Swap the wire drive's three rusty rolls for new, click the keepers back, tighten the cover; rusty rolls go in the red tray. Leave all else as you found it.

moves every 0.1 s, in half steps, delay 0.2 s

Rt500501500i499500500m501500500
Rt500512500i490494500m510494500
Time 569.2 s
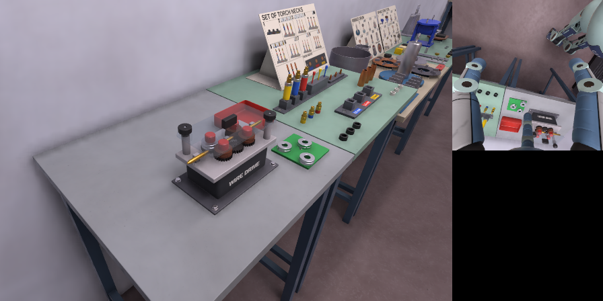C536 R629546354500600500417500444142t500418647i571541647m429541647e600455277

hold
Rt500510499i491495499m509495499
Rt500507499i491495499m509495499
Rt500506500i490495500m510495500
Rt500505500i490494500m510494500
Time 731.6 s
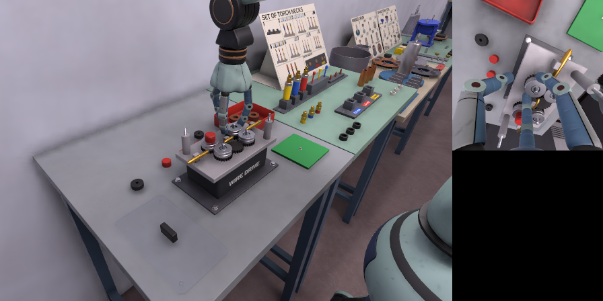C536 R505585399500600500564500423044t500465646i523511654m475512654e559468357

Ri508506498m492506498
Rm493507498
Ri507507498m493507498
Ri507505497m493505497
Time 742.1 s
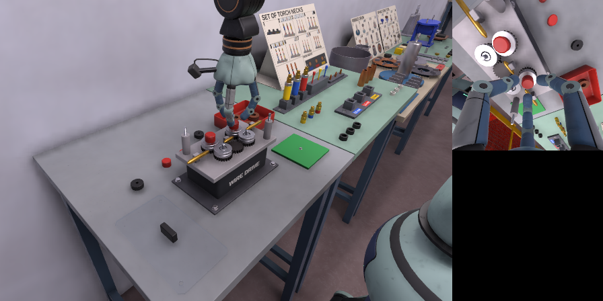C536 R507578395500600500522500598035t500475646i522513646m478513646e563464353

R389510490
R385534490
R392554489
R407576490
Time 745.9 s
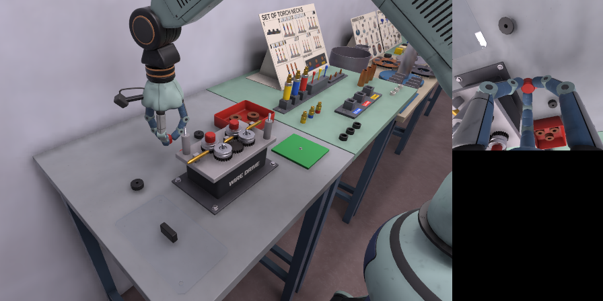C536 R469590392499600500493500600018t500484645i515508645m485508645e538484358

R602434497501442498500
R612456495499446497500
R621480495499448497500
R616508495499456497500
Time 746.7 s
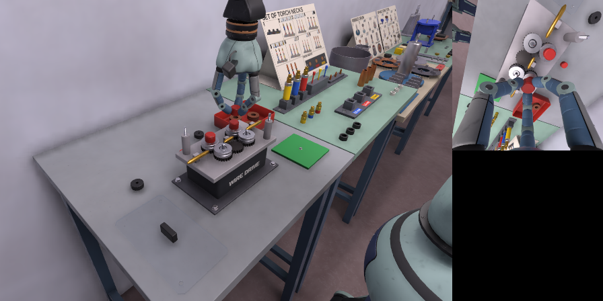C536 R510572389499600500427499568018t500484645i515508645m485508645e569460347

R500510500
hold
hold
hold
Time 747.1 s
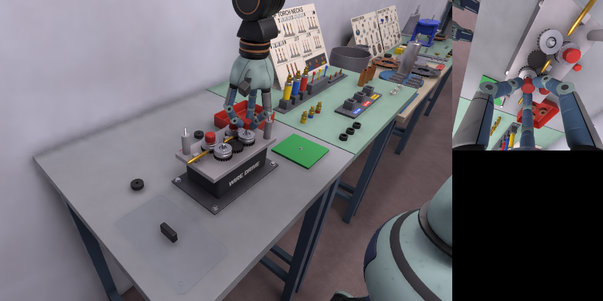C536 R515579388500600500427500568018t500484645i515509646m485508645e569460348

R500502500
R501506498
R501510498
R500510500
R500508500
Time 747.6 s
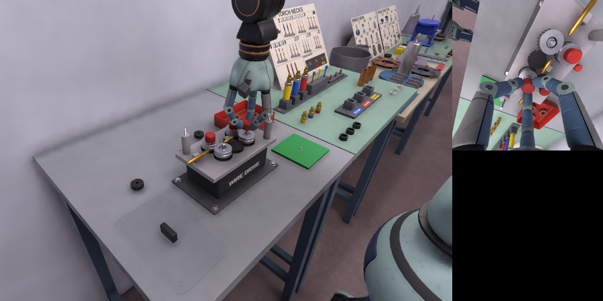C536 R515579388500600500427500568018t500484645i515509646m485508645e569460348

R501508498
R501508498
R500510500
R500508500t500511495i483492491m516492492
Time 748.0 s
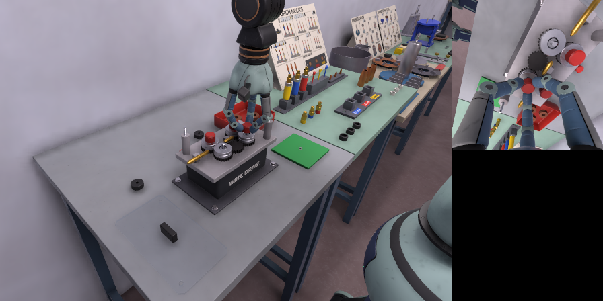C536 R515581388500600500427500568018t500484645i515509646m485508645e568461349

hold
hold
R500510500t500513493i481491489m519491489
R500518500t500515493i479489488m521490488
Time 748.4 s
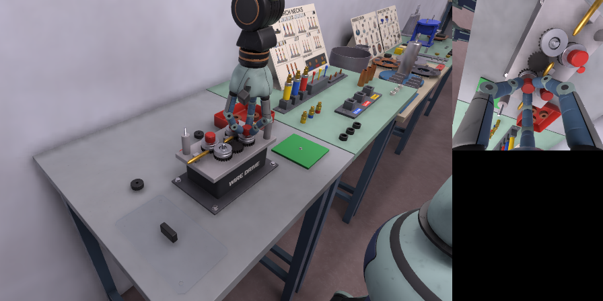C536 R516582388500600500427500568018t500484645i515509646m485509646e567461350

R500520500t500515492i479489487
R500522500
Rt500514493
Ri480488488m520489488
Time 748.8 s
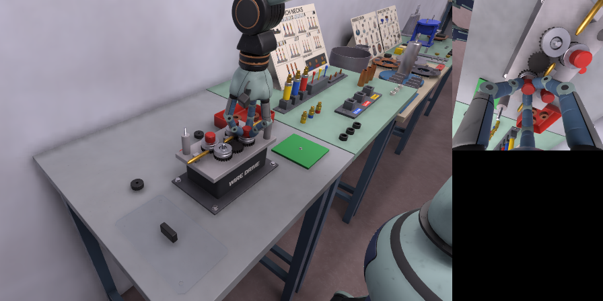C536 R516584388500600500427500568017t500485645i514509645m485508645e566462350

R498510499
R498500499
R498496499
R498494499
hold
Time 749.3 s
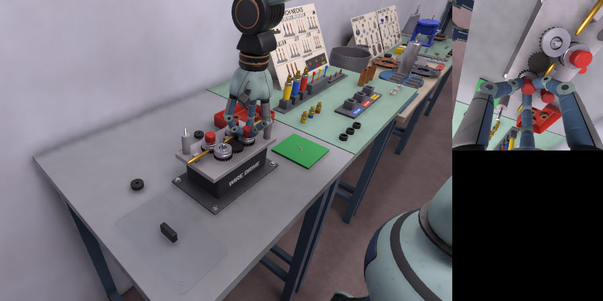C536 R516584388500600500427500568017t500485645i515509645m485507645e567462350

hold
R500500500
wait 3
R500498500t500513493i483490490m518491490
R499496497t500506498i492496497m508496497
Rt500499500i501500500m499500500
R500498500t500497500i502501500m498501500
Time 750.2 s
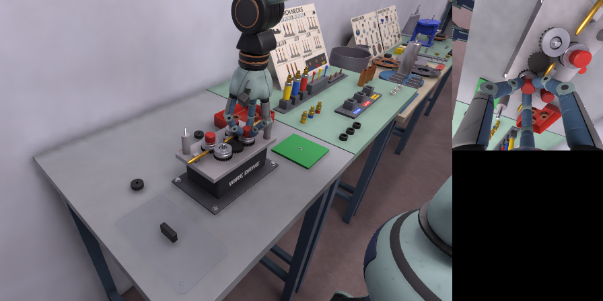C536 R516584388500600500427500568017t500484645i515508645m485507645e567462350

Rt500496499i504502499m497502499
R500496500t500493500i505503500m495503500
R500478500t500494501i505503501m495504501
R496462500m497503501
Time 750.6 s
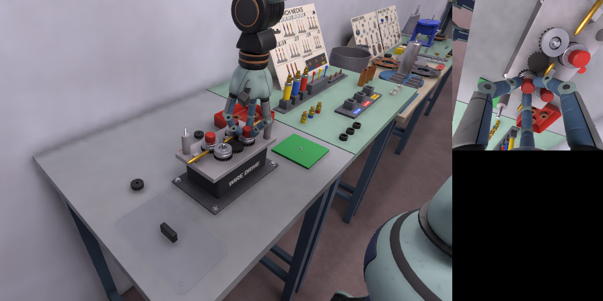C536 R515583388500600500427500568023t500481645i517510645m482509645e567461350

R474462507500506500500t500498501
R445468517500514500500
R413488528500516500500
R394512535500516500500
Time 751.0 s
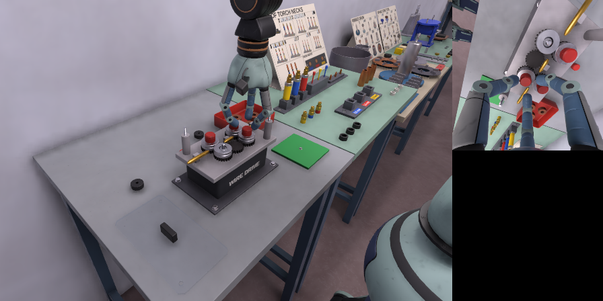C536 R513577389500600500428500570034t500475646i522513646m478512646e568460348

R388534536500518500500
R396552534500518500500
R408576528501516503500
R426592524501516503500
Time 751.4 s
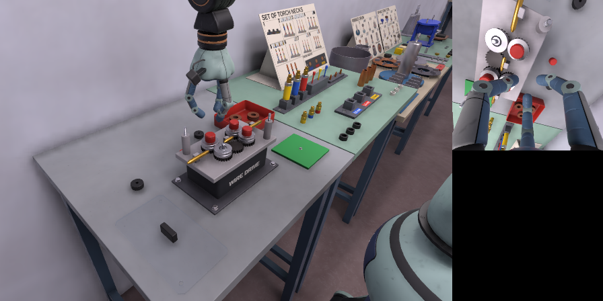C536 R492578396501600500438501578035t500474647i522513646m478512646e554470356

R453598515
R476590508
R492554503
hold
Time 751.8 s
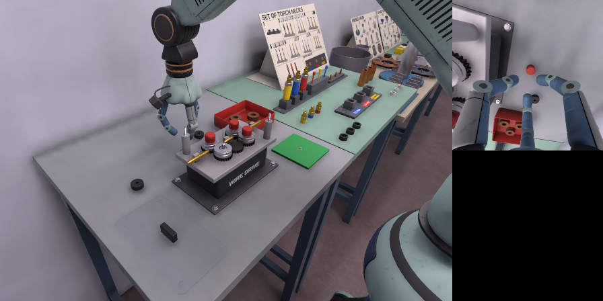C536 R476597402501600499446501584035t500474647i522513646m478512646e538487364

hold
R500500500
hold
hold
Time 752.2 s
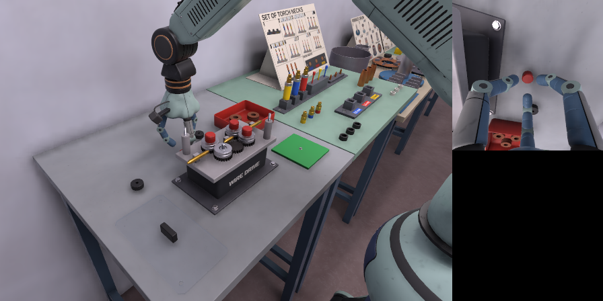C536 R475604402500600500446500584035t500474647i522513646m478512646e536491365

hold
R500518500
R500534500
R500536500
R500526500
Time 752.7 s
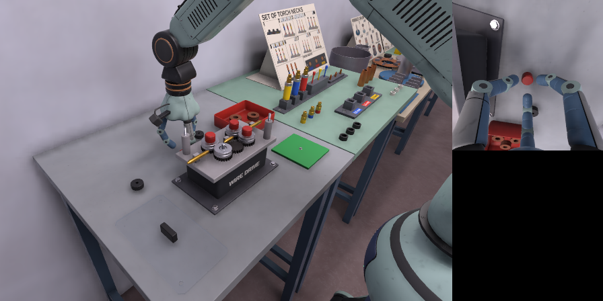C536 R475606402500600500446500584035t500474647i522513646m478512646e535491365

R500514500
R500504500
hold
R500500500
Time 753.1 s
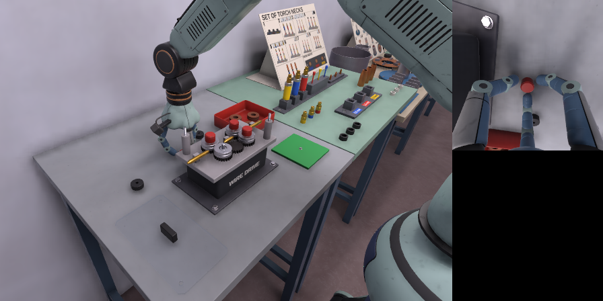C536 R475611402500600500446500584035t500474647i522513646m478512646e534495366

Rt500505500i496498500m504498500
hold
Rt500505500i496498500
Rt500505500i496498500m504498500
Ri496498500
Rt500501500i500499500m500501500
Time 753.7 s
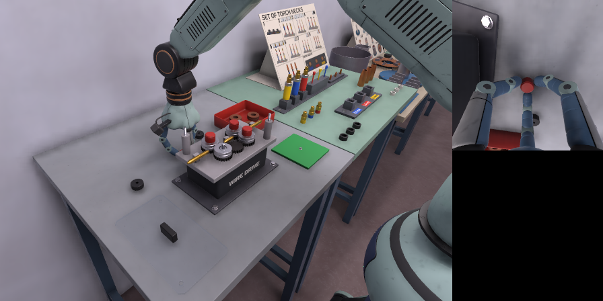C536 R475611402500600500446500584026t500480647i518511646m481510646e534495366

Rt500505498i494496497m506496497
Rt500511495i487492493m513492493
Rt500514493i483491490m517490491
Ri484491491m516492492
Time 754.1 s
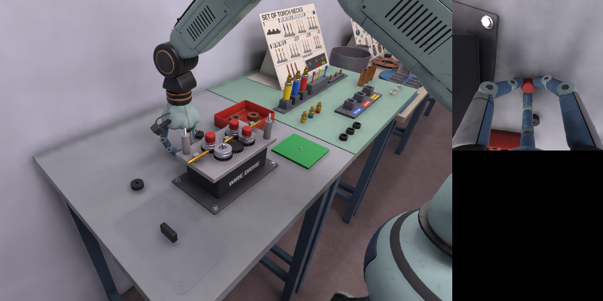C536 R475611402500600500446500584020t500483646i516509646m484509646e534495366

Rt500512494
R500496500
R500480500
R501458498
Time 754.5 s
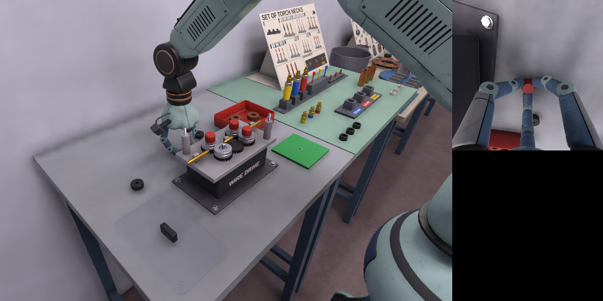C536 R475611402500600500446500584018t500484646i515509645m484509645e534495366

R504424497500494500500
R508394493500486500500
R518378482500484500500
R528376469500484500500
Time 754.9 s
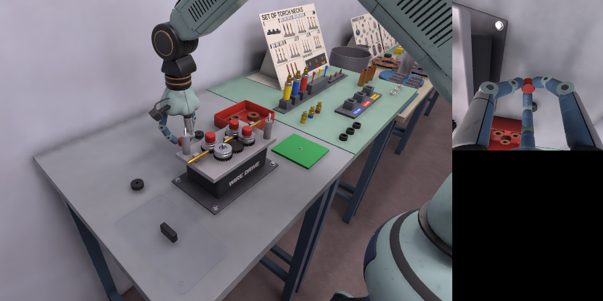C536 R475598402500600500443500582018t500484646i515509645m484509645e537489364

R548392452501482498500
R568420435499482497500
R581462417498484499500
R586502411498486499500
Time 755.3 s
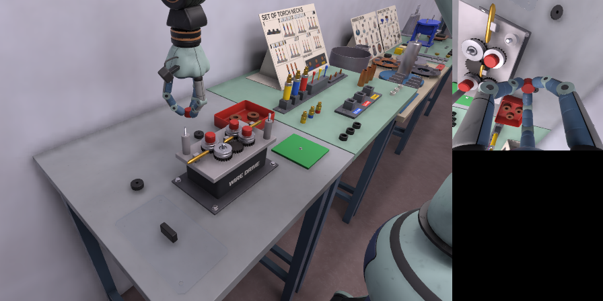C536 R483574393499600501433499574018t500484646i515509645m484509645e549473356

R573530429499490497500
R552542448
R527536473
R509520491
